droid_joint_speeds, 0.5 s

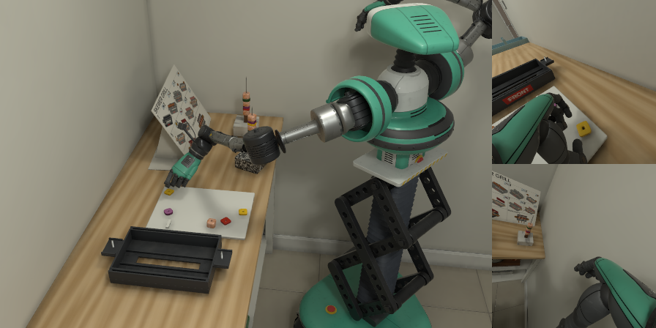R joints 22 117 26 130 114 -78 48, 331 -238 476, 0 0 -100, 100 0 0, 96, tips 15 -12 123, 21 106 124, 4 106 125, -13 107 122, -28 104 102. L joints 60 62 -77 74 35 -77 142, 526 561 57, 39 14 -91, 32 -95 0, 26, tips 16 -19 106, 16 -75 108, 6 -43 74, -10 -40 66, -22 -39 60. Torso joints 324. Base. Camera -817 1378 1182, 63 -54 -56, -66 -75 -1

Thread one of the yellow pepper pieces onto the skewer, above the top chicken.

[0.00, 0.00, 0.00, 0.00, 0.00, 0.00, 0.00, 0.00, 0.000, 0.000, 0.000, 0.000, 0.000, 0.000, 0.000, 0.000, 0.000, 0.000, 0.000, 0.000, 0.000, 0.000, 0.000, -0.01, -0.02, 0.00, -0.04, 0.00, 0.01, 0.00, 0.73, 0.000, 0.000, 0.000, 0.000, 0.000, 0.000, 0.000, 0.000, 0.000, 0.000, 0.000, 0.000, 0.000, 0.000, 0.000, 0.000, 0.000, 0.000, 0.000]
